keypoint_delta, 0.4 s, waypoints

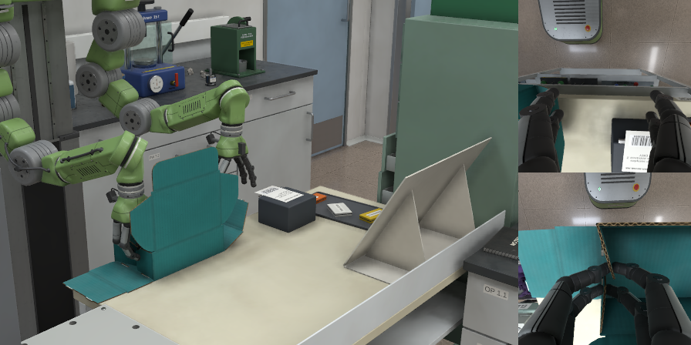R -289 741 1555, 0 100 1, 67 -1 74, 0, tips 18 3 141, 18 17 142, -18 6 143, -18 -8 143. L -77 698 1894, -2 100 -4, 68 4 73, 126, tips 18 74 147, 18 -74 147, -18 -72 147, -18 74 147. Base. Camera 1607, 0 33 94, 100 0 0

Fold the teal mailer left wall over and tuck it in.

R500508501499499500499499500t500514491i500491499m500488494r500512494 L500500499499500499498499500t500499500i500501500m500496499r500499500 B500500500
